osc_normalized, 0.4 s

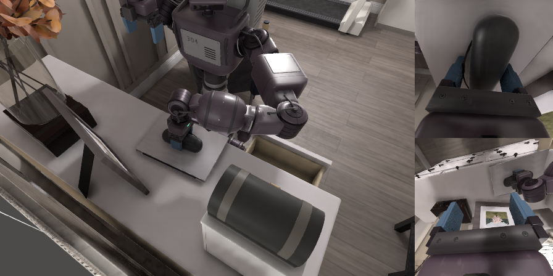R 459 -4 1417, 0 0 -100, 0 100 0, 94. L 561 172 1102, 12 2 -99, 98 13 13, 70. Camera 941 524 1829, -49 -31 -82, -53 85 -1

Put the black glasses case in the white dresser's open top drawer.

[-0.004, 0.027, -0.044, 0.034, -0.028, -0.083, -0.15, -0.027, 0.057, 0.112, 0.000, 0.000, 0.000, -0.36]
